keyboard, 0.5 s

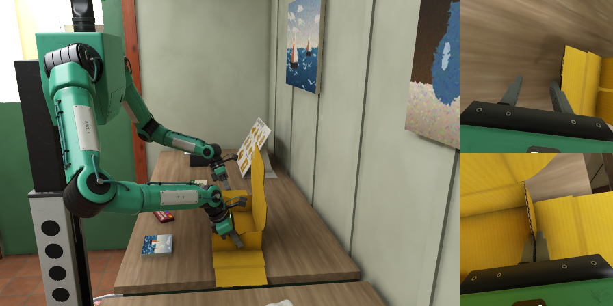R 28 614 1073, 48 86 15, 7 13 -99, 2. L -4 612 1500, 40 83 -38, -1 -41 -91, 50. Base. Camera 668, 0 27 96, 100 1 0

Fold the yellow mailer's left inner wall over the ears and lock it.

R> f19 w5 k7 l1 x2 L> d5 r26 s30
